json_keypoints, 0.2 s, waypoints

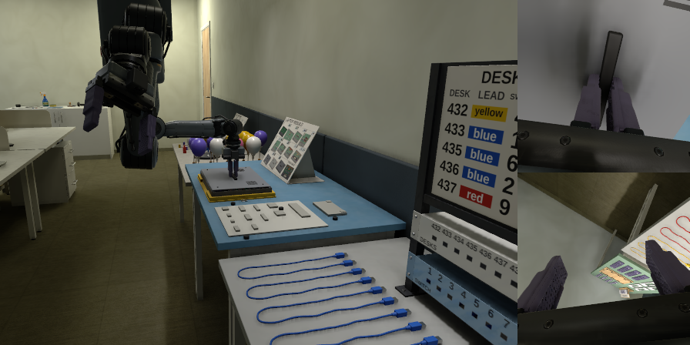R -14 -706 389, -10 -67 -74, 75 43 -49, 94. L 379 226 60, 0 0 -100, 100 0 0, 14. Base. Camera 38 -1383 490, 27 93 -25, 96 -27 1
{"right": {"points": [-1.4, -626.3, 477.6, -56.7, -730.9, 417.1, 29.4, -681.6, 360.8]}, "left": {"points": [379.4, 225.8, 179.8, 395.7, 225.6, 59.8, 362.1, 225.7, 59.9]}, "base": [0.0, 0.0, 0.000]}

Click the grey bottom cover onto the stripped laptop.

{"right": {"points": [-1.4, -626.4, 477.8, -56.6, -731.0, 417.2, 29.4, -681.7, 361.0]}, "left": {"points": [380.1, 225.1, 174.5, 394.0, 225.2, 54.5, 366.1, 225.0, 54.5]}, "base": [0.0, -0.5, 0.000]}
